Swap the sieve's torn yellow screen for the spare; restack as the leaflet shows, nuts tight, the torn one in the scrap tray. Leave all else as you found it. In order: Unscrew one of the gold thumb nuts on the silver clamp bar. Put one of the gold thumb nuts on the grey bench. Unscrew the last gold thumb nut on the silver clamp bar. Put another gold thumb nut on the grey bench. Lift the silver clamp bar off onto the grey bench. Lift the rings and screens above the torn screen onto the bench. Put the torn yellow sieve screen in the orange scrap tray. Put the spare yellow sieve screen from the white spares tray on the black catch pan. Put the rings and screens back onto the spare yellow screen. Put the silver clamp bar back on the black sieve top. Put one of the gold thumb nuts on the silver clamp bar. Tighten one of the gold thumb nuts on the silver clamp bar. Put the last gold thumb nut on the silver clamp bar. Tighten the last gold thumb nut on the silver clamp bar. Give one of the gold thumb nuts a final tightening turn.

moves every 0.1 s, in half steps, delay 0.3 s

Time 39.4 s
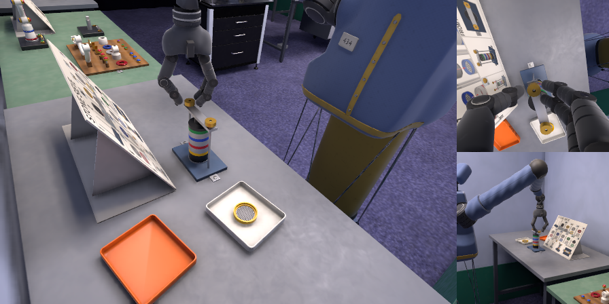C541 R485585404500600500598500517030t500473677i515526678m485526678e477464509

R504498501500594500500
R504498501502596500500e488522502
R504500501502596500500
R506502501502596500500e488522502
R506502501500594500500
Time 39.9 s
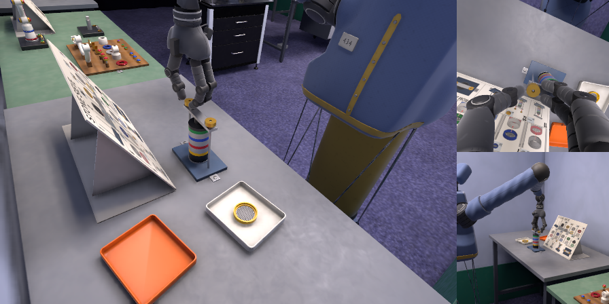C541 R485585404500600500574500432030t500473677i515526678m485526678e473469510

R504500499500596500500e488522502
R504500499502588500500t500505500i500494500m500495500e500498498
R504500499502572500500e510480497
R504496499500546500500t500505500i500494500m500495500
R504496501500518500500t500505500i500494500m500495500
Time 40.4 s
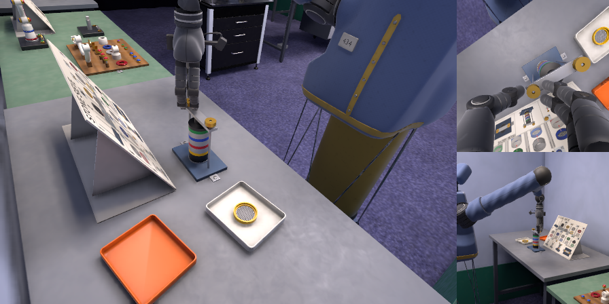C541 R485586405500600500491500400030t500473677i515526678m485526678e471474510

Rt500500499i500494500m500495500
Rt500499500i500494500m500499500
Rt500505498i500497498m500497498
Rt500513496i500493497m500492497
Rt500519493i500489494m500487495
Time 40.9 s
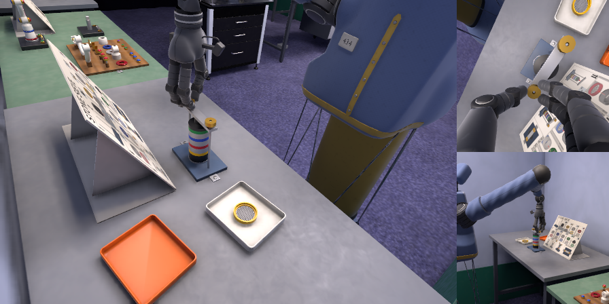C541 R485586405500600500456500410019t500477677i515518679m485520679e472472510

R502498500500482500500t500513496i500491497m500490497
R502496500500454500500e504492501
R500496500498428502500i500491497
R500496498498412502500t500513495i500489496m500489496e508486499
R500496498500406500500t500515493i500488495m500488495
R500498498500404500500t500517493i500487495m500487495e511484495
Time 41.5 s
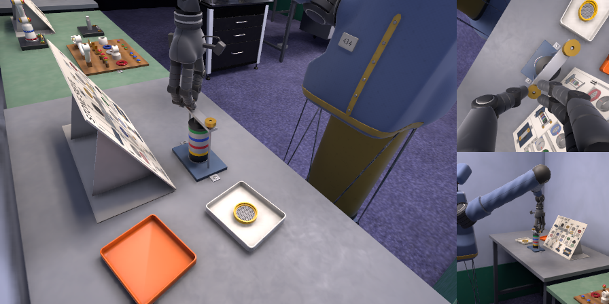C541 R485586405500600500471500404016t500480676i515517678m485520678e473471510

R498496498500404500500
R500496498498404500500e510484497
R501496496498406500500
R501496496498406502500e513482496
R501496496498404502500
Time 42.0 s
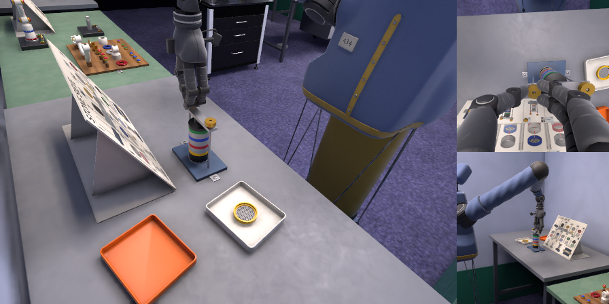C541 R485586405500600500556500417015t500480676i515516678m485519678e476466509

R501496494500404500500e513482494
R503496494500404500500
R503496494498404500500e513480494
R503494494498404500500
R505494495498404502500
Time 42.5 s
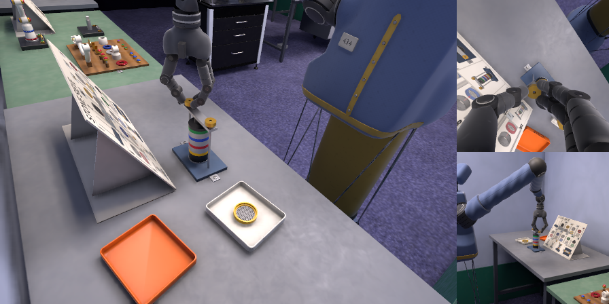C541 R484586405500600500600500493015t500481676i515517678m485519678e479461508

R505496495498404502500e515482492
R505496497498406500500
R505494497500404500500e517480492
R505494497498404500500
R507494497498406500500e519480493
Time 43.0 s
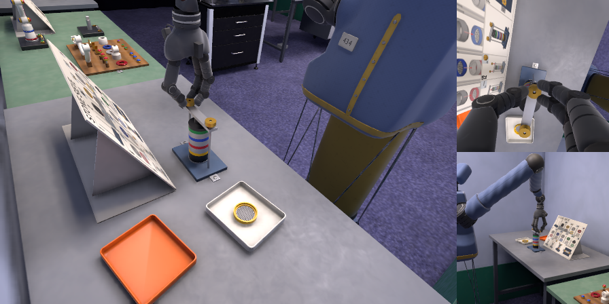C541 R484586404500600500566500575015t500481676i515517678m485519678e484454505

R506494499498406500500
R506494499498404502500
R504494499498404500500e520478491
R504494499500404500500
R504494499500404500500
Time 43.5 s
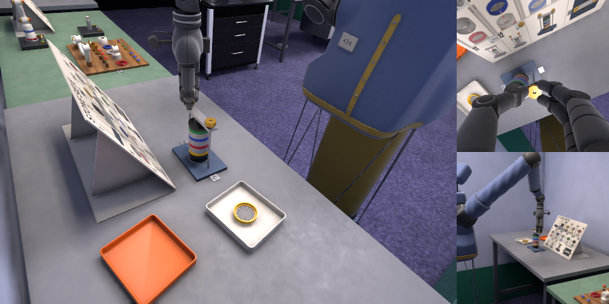C541 R485586404500600500481500598015t500481676i515517678m485519678e489448503

R504494501498406500500
R504494501498404500500e523480493
R502494500498408500500
R502494500500422500500e485514508
R502494500500442500500t500511496i500490496m500491497e452542521
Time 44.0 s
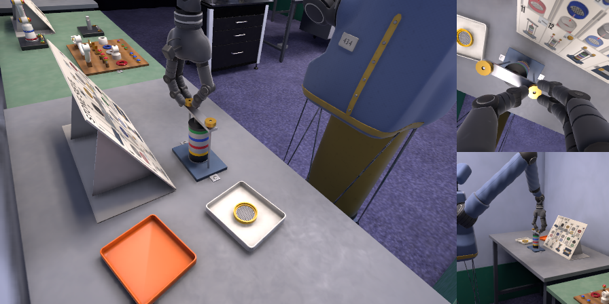C541 R486586404500600500411500545015t500481676i515517678m485519678e495442500

R502496500500468500500t500503499i500497499m500497499e457540520
R502496498t500499500i500501500m500501500e472528512
R502494498500502500500t500498500i500503500m500503500e478524509
R502494498500512500500t500498500i500504500m500504500e478522509
R502492498500536500500t500497500i500505500m500505500e492508503
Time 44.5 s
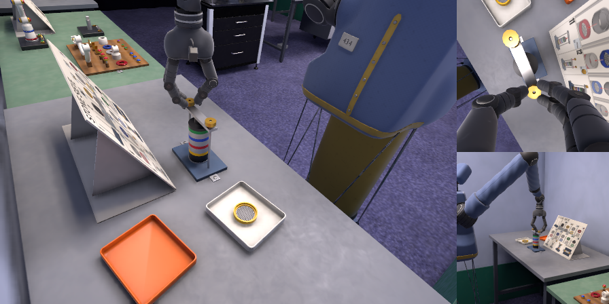C541 R486586404500600500401500483016t500480677i515517678m485519678e492445502

R502494500502564500500t500495500i500507500m500506500e494506499
R502496498502582500500t500496500i500505500m500503500
R502498498500592500500m500501500e479526505
R502500498500596500500
R502498500502594500500
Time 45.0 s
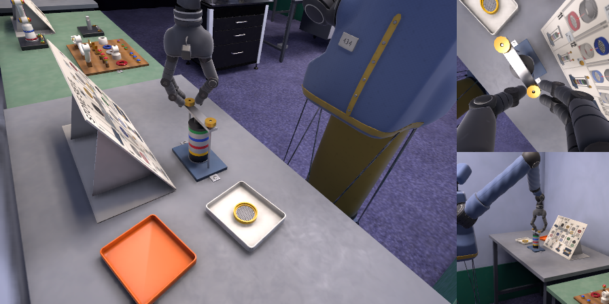C541 R485585404500600500400500509026t500475677i515522678m485525678e489448504

R502498498502596500500e482524501
R502498498502596502500
R502498498502596502500
R502498498500594500500e479526505
R502498500500594500500
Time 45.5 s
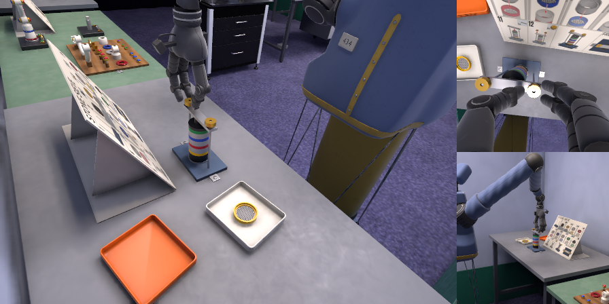C541 R485585404501600500445500584030t500473677i515525678m485526678e484454506

R502496500502596500500e483522504
R502498500502594500500
R502498500502594500500e483524504
R502498500500594500500
R502498500500596500500e485522504
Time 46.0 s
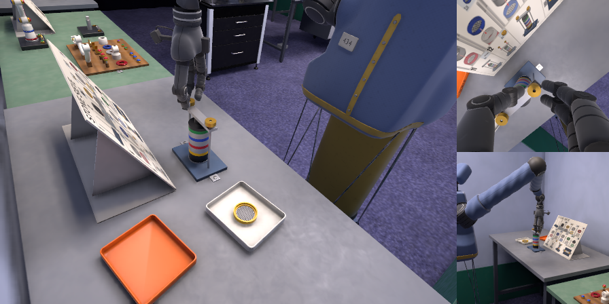C541 R485585404500600500533500594030t500473677i515525678m485526678e479460508

R502498500502596500500
R502498500502594500500
R504498501502596500500e488522502
R504498503502594500500
R504496501502594502500e488520502
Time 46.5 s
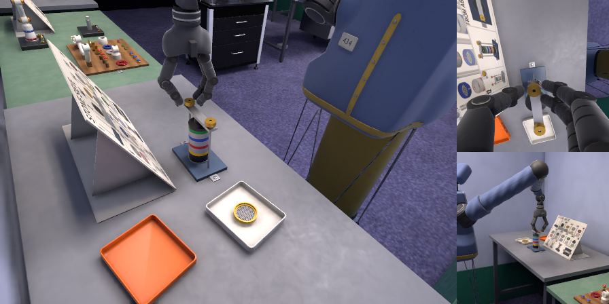C541 R485585404500600500595500532030t500473677i515525678m485526678e476466509

R504498501500596500500
R504498501500594500500e488522502
R504500501502594500500
R504500499502594500500e490518499
R504500501502596500500
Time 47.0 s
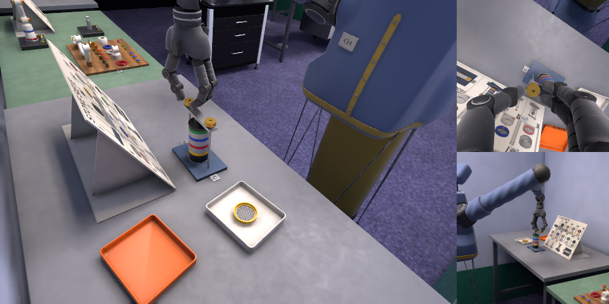C541 R485585404500600500583500444030t500473677i515525678m485526678e472472510

R504500501500594500500e490520503
R504500501500594500500t500502500i500498500m500498500
R504500499500584500500t500505500i500494500m500495500e504492499
R504500499502568500500t500505500e525454496
R506494499500540500500t500505500i500494500m500495500e527456496
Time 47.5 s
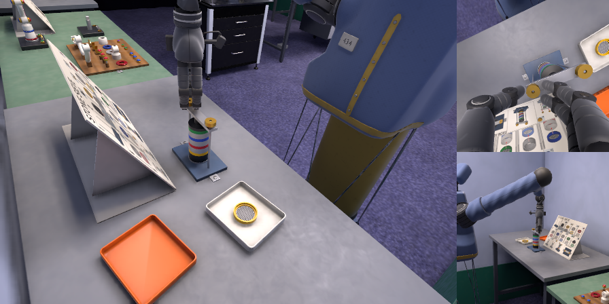C541 R485585404500600500507500400030t500473677i515525678m485526678e470476510

Rt500500499i500494500m500495500
Ri500494500m500495500
Ri500494500m500500499
Rt500503499i500499499m500498499
Rt500510497i500495497m500494498
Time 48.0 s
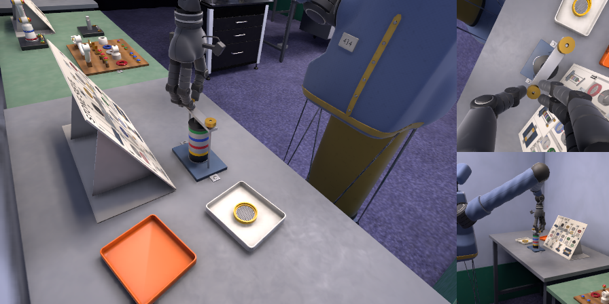C541 R486586404500600500457500410020t500477677i515518678m485521678e474469509

Rt500517494i500490495m500489496
R502498500500478502500t500513496i500491497m500491497
R500498500500446502500i500491497m500490497e505490497
R500496500500424500500t500514495i500490496m500489496
R500496500500412500500t500516494i500488495m500488495e508486497
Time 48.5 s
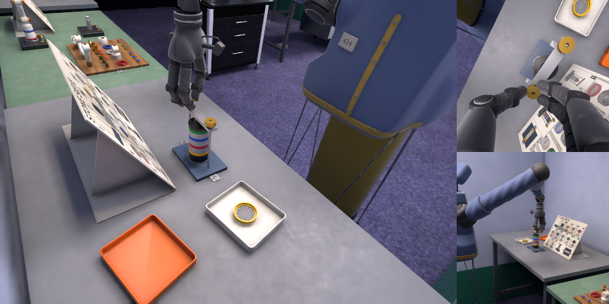C541 R485586404500600500457500410017t500478676i515516678m485519678e474469510

R498498500500406500500m500487495
R500496500500402500500e512482498
R498496498498404500500t500516494
R498496498498404502500e512482498
R498496498500404502500
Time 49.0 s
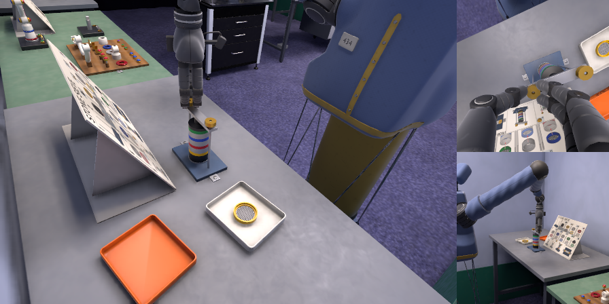C541 R485586405500600500526500403016t500478676i515515678m485518677e476465509

R501496496500404500500e513482492
R501496496498404500500
R501496496498402500500e515482496
R501496496500402500500
R503496494500404500500e516480490
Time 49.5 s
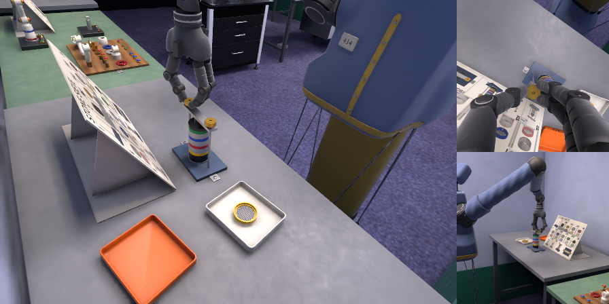C541 R485586405500600501592500461016t500479676i515516678m485519678e480460507

R503496494498404500500
R503496494498402500500e515480494
R503496496498404502500
R505496495498404502500e517478492
R505496497498402500500
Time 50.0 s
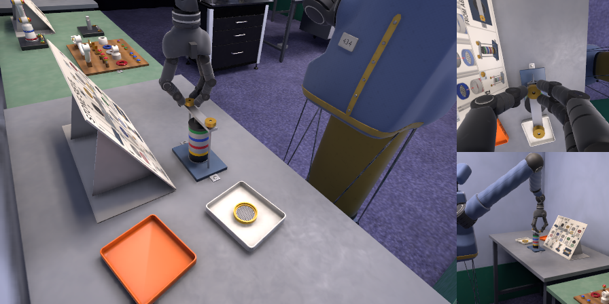C541 R484586404500600501587499550016t500479676i515516678m485519678e484454506

R505494497500404500500e520480491
R505496497500404500500
R507494497498402500500e522478489
R506494499498404500500m500485494
R506496499498406500500
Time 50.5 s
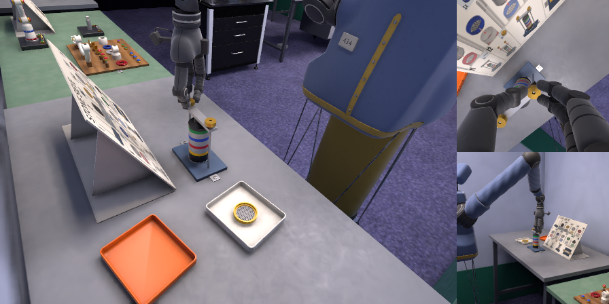C541 R484586404500600500514500599016t500479676i515516678m485519678e490448503

R504494499500404500500e522482489
R504494501500404500500
R504494501498406500500e524480489
R504494501498404500500
R504494501500410500500e509492493
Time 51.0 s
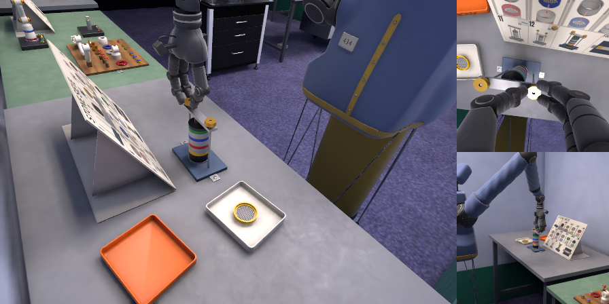C541 R485586404500600500429500571016t500479676i515516678m485519678e496441500

R502496500500424500500e476520511
R502496500500448500500t500509497i500493498m500491497e454538522
R502496502500474500500t500502500i500499500m500498500e461534519
Rt500499500i500502500m500501500e474524510
R504496501500502502500t500498500i500503500m500503500e478520509
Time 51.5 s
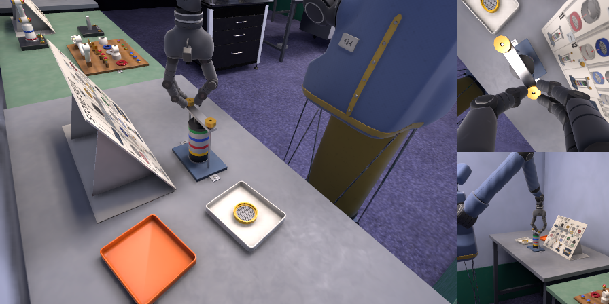C541 R486586404500600500400500494015t500479676i515515677m485519678e499439499

R504494501500516502500t500497499i500504499m500504499e470530512
R502494500502544500500t500496500i500507500m500505500
R502496500502568498500t500497500i500508500
R505498497500584500500i500506500
R502498498500594502500i500503500
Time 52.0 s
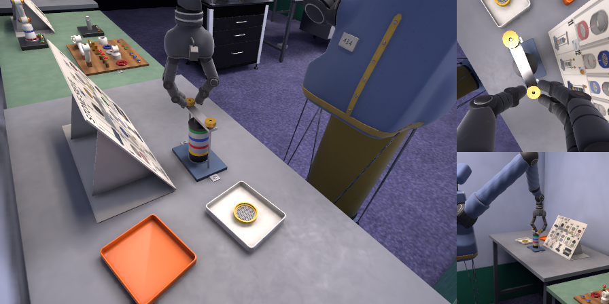C541 R486585404499600500401499487022t500476677i515518678m485522678e491446503

R502498498502596500500
R502498498502596500500e480526501
R502500498500598500500
R502498498500598500500e481524505
R502498500502598500500
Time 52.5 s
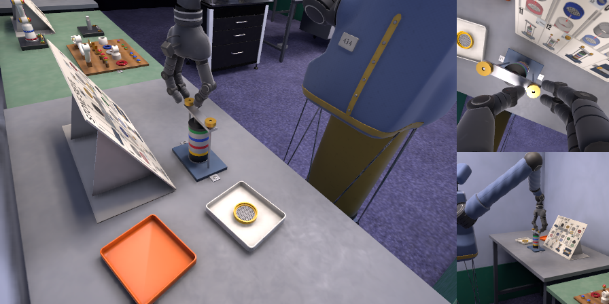C541 R485585404500600500421500562030t500473677i515525678m485525678e485453506

R502498498502596500500
R502498498500596500500e483524504
R502498500500598502500
R502498500502598502500
R502498500502594500500e486522502
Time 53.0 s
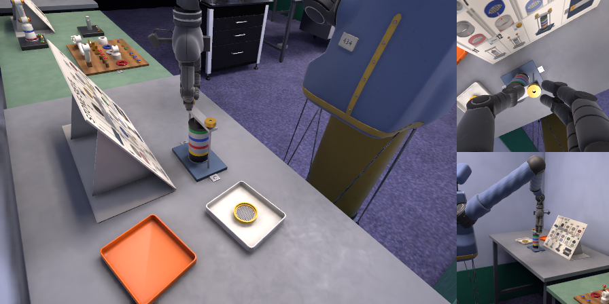C541 R485585404500600500503500600030t500473677i515525678m485525678e480459507

R502498500502594500500
R502496500500594500500
R502498500500592500500e485522506
R502498502502592500500
R504498501502592500500e488520500
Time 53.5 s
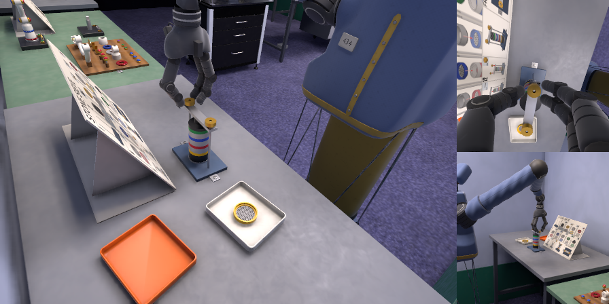C541 R485585404500600500582500557030t500473677i515525678m485525678e477465508

R504498501500592500500
R504496501500592500500e489520505
R504498503502594500500
R504498501502592500500
R504500499502594500500e488520500
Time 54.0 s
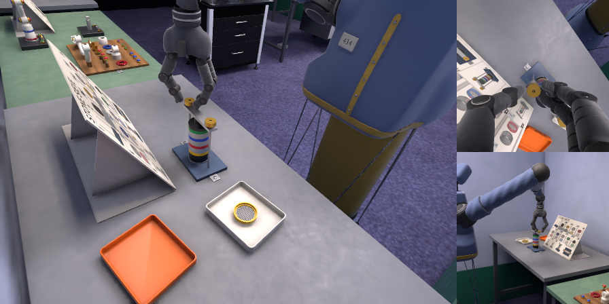C541 R485585404500600500596500473030t500473677i515525678m485525678e473470510

R504500501502594500500
R506500501500592502500e490518503
R504500501500592502500
R504498499500586500500t500505500i500496500m500495500e500502500
R504500499500572500500e521464497
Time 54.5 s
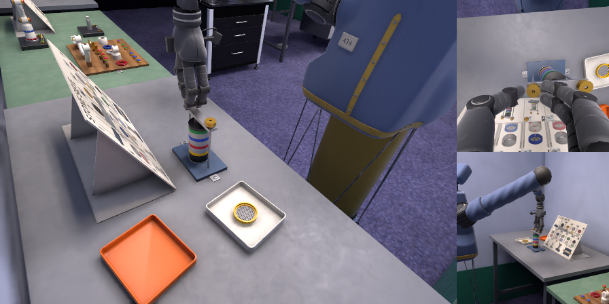C541 R485585405500600500538500407030t500473677i515525678m485525678e470475510

R504496499500548500500t500505500m500495500e527452496
R504494501500522500500t500502500i500496500m500495500
Rt500500499i500496501m500495500
R500498500500498500500i500496500m500495500
R502498498i500495500m500501500
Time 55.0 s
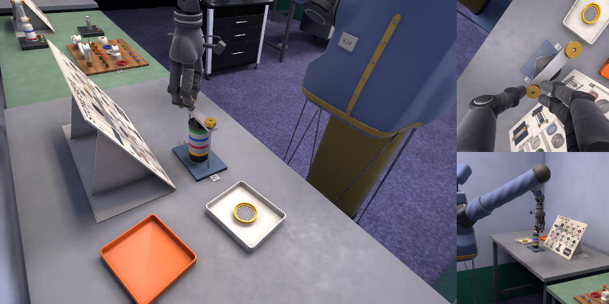C541 R485586404500600500468500405023t500477677i515522678m485521678e473470509

Rt500503499i500498499m500498499
Rt500510498i500494498m500494498
Rt500516495i500490496m500488496
R502498500500496500500
R502498498500472500500t500511496i500493497m500491497e504494499
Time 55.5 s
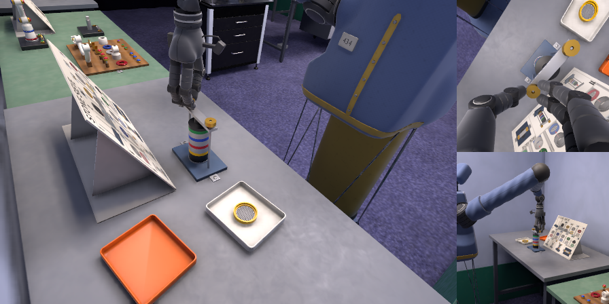C541 R485586404500600500467500406019t500476676i515518678m485518678e474469509

R502496498500444500500
R502496498500422500500t500512495i500492497m500490496
R500496498498410500500t500514495i500491497m500489496e508486499
R500496498498406500500t500516493i500490496m500488495
R502496498498406500500e510484497
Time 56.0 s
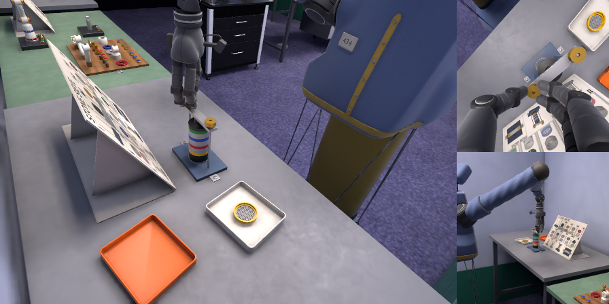C541 R485586405500600500488500401015t500479676i515517677m485517678e475467509

R503496496500406500500i500489496m500487495
R503496496500406502500t500516494e513484494
R503496496498408500500
R505494497498406500500e513482496
R503496496500404500500
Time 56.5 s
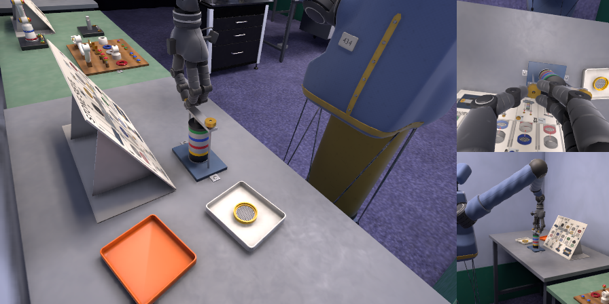C541 R485586405500600500569500427014t500480676i515516677m485516678e478463508

R505496495500402500500e515480492
R505494497498402500500
R507494497498402500500e515480496
R507496497498402500500
R507494497498402500500e517480492
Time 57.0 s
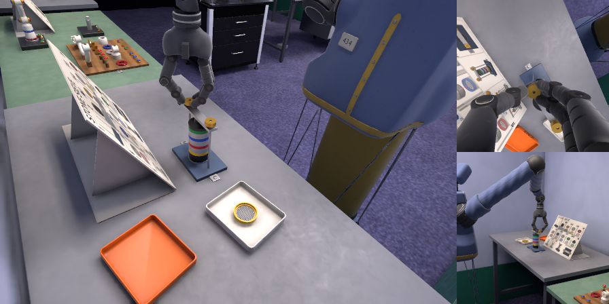C541 R485586404500600501600500509014t500480676i515516677m485516678e482457506

R507494497498402500500
R506494499500402502500
R506494499500402500500e520478491
R506494499498402500500
R506494501498402500500e519480495
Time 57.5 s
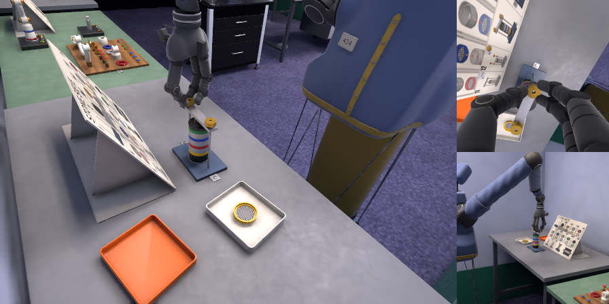C541 R485586404500600500551500586014t500480676i515516677m485516678e487451504

R506494501500402500500
R506494501500402500500
R506494501498404500500e521480493
R504494501498404500500
R504494501500402500500
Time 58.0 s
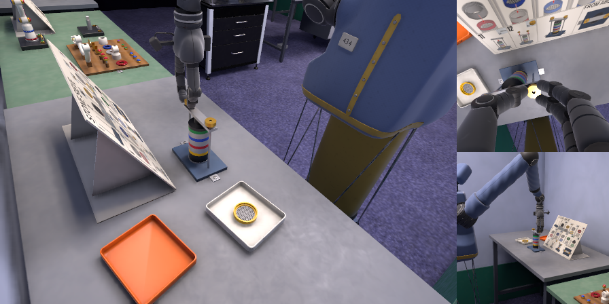C541 R485586404500600500461499592014t500480676i515516677m485516678e493444501

R504494501500402500500e524480487
R502494502500408500500e513488494
R502494500500424500500e476520513
R502494500500446500500t500510497i500493498m500492497e454540524
R502494500498474500500t500502500i500499500m500498500e463534519
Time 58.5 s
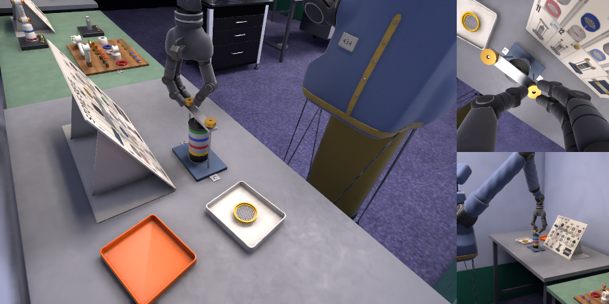C541 R486586404500600500403500524014t500480676i515516677m485516678e500438498

R502494500500494500500t500499500i500501500m500501500e477522509
R504494499502502500500t500498499i500503500m500503500
R505496497500516500500t500497499i500504499m500504499
R504494499500542500500t500495499i500506499m500507499
R502496498500568500500t500495500i500506500m500507499
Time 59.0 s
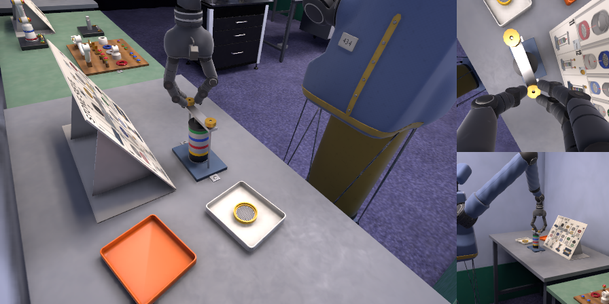C541 R485585404500600500402500482017t500478677i515517678m485517678e493444502

R502498498500584500500t500498500m500505500e479522503
R502500498502592500500
R505498497502594500500t500500501
R502498498502596500500e479526505
R502498500500596500500
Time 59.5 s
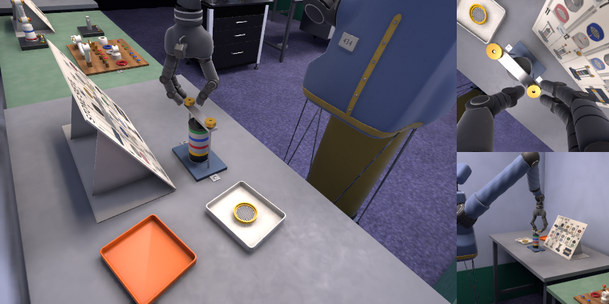C541 R485585404500600500404500529030t500473676i515524677m485525677e490447504

R502496498500594502500e481524505
R502498500502594502500
R502498498502596500500e480524501
R502498498500594500500
R502498500500594500500e483524506
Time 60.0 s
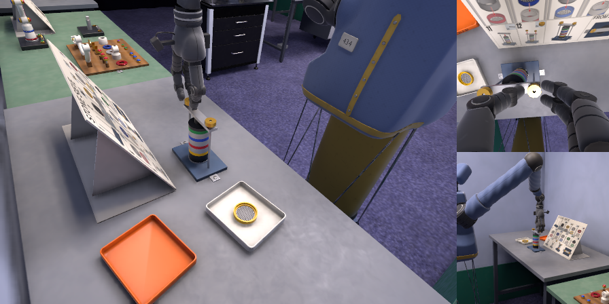C541 R485585404500600500464500593030t500473677i515525678m485526678e485453506

R502500502502594500500
R502496500502596500500
R502496498500594500500e483522504
R502498500500594500500
R502498500502594500500e485522504
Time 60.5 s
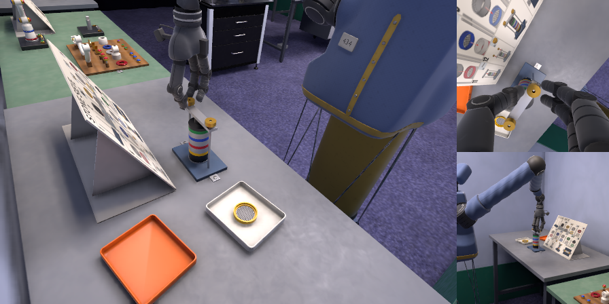C541 R485585404500600500552500585030t500473677i515525678m485526678e480459507

R502500502502594500500
R504498501502594500500e485522504
R504498501502596500500
R504496501500596500500e487520504
R504498503500594500500
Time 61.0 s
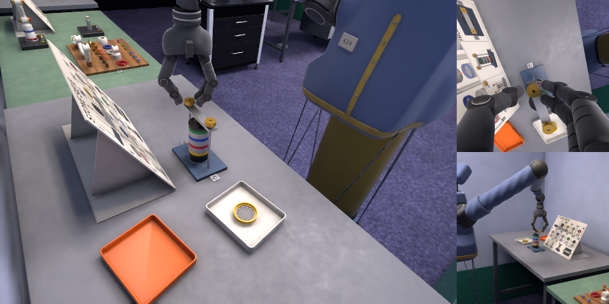C541 R485585404500600500599500512030t500473677i515525678m485526678e476465509

R504498501502594502500
R504502501502594500500e488520498
R504502499502594500500
R504500501500594500500
R504500501500592500500t500505500i500497501m500497501e492516503
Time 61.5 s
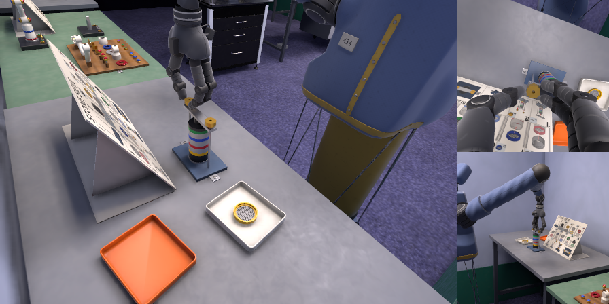C541 R485585405500600500570500428030t500473677i515525678m485526678e473470510

R504500501500580500500t500506500i500496501m500496501e510484499
R504498499500560500500t500506500i500495500m500495500e512480498
R506496499500532500500t500503500i500494500m500494500
Rt500500499i500494500m500494500
R502498500i500495500m500498500
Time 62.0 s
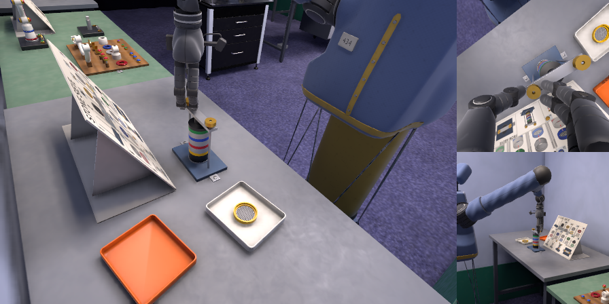C541 R485586405500600500491500400025t500476677i515523678m485524678e472472510

Ri500494499m500500499
Rt500508498i500496498m500494498
Rt500515495i500492496m500489496
R502498500500494500500t500520493i500487495m500485495
R502496500500468500500t500513495i500490496m500489496
R502496500500440502500t500512496i500491497
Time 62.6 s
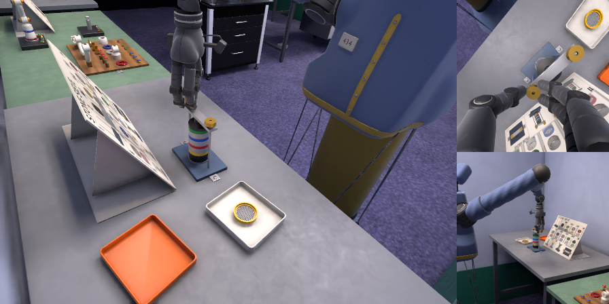C541 R485586405500600500477500403019t500477676i515517679m485520678e473471510

R500496498500420502500t500513495i500489496m500488496e509486495
R500496498500410500500t500516494i500488495m500486495
R500496498500406500500t500517493i500487495e510484497
R500496498500406500500m500486495
R500496498500406500500e510482497
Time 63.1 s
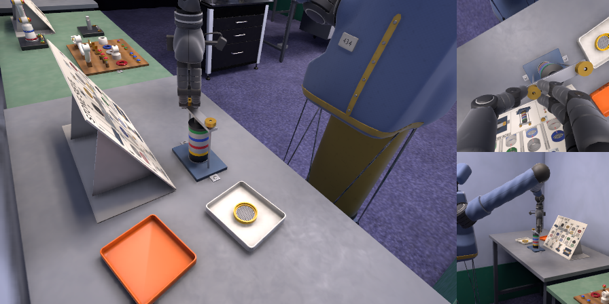C541 R485586405500600500518500402016t500479676i515517678m485519678e474469510

R500496498498406500500
R502496498498406500500e510484497
R503496496500408500500
R503496496500408502500e513482492
R503496496498406502500
